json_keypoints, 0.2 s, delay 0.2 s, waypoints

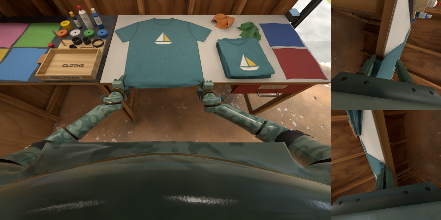R 539 -215 829, 90 0 -43, -43 1 -90, 3. L 550 239 830, 91 -1 -41, 41 1 91, 57. Base. Head 0 66. Camera 109 0 1400, 41 0 -91, 0 -100 0
{"right": {"points": [430.4, -215.7, 880.3, 543.8, -215.5, 839.5, 533.9, -215.3, 818.5]}, "left": {"points": [440.4, 241.1, 879.2, 565.6, 239.7, 864.7, 533.7, 239.1, 794.5]}, "base": [0.0, 0.0, 0.000], "head": [-0.001, 1.151]}

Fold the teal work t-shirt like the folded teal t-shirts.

{"right": {"points": [430.5, -215.1, 878.1, 544.2, -215.0, 838.2, 535.2, -214.9, 818.4]}, "left": {"points": [431.6, 241.8, 882.9, 554.6, 240.5, 863.3, 526.8, 239.6, 802.7]}, "base": [-0.1, -0.3, 0.000], "head": [0.004, 1.148]}
